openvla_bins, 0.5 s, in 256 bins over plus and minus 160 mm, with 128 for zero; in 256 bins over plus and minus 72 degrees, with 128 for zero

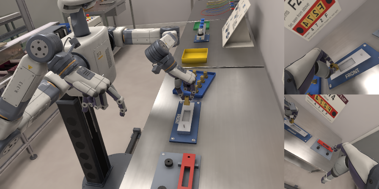R -109 42 666, 14 85 51, 95 2 -30, 96, tips 15 -12 123, 24 105 124, 6 106 125, -10 40 66, -21 39 60. L 179 11 957, 14 85 51, -95 -3 31, 2, tips 15 -36 124, 16 -62 125, 7 -44 63, -10 -41 57, -21 -40 52. Base. Camera 612, -14 -85 -51

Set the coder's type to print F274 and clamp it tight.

128 128 128 128 128 128 255 128 128 128 128 128 128 128 128 128 128 128 128 128 128 128 130 147 133 128 127 128 0 128 128 128 128 128 128 128 127 128 128 127 127 128 127 127 128 128 128
